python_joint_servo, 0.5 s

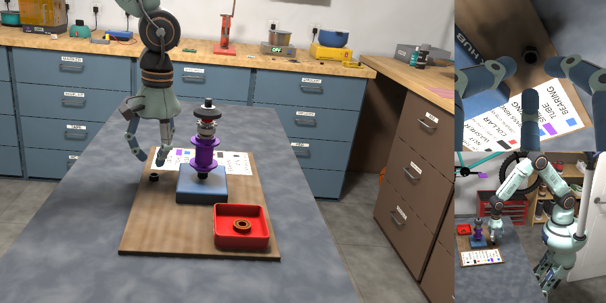R joints -14 31 107 -2 37 -110, 458 114 927, -1 0 -100, -58 81 0, 30, tips 0 -23 147, 20 12 147, -20 11 147. Torso joints 304. Base. Camera 606 -622 1271, 0 92 -40, 99 4 9
arm.servo_j([-0.237, 0.532, 1.868, -0.037, 0.652, -1.928])
arm.gripper.move(0.030)
arm.move_thumb(0.000, -0.023, 0.147)
arm.move_index(0.020, 0.012, 0.147)
arm.move_middle(-0.020, 0.011, 0.147)
torso.move(0.304)
base.move(0.000, 0.000, 0.000)

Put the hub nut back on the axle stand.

arm.servo_j([-0.235, 0.607, 1.873, -0.039, 0.574, -1.830])
arm.gripper.move(0.029)
arm.move_thumb(0.000, -0.021, 0.147)
arm.move_index(0.017, 0.010, 0.147)
arm.move_middle(-0.018, 0.010, 0.147)
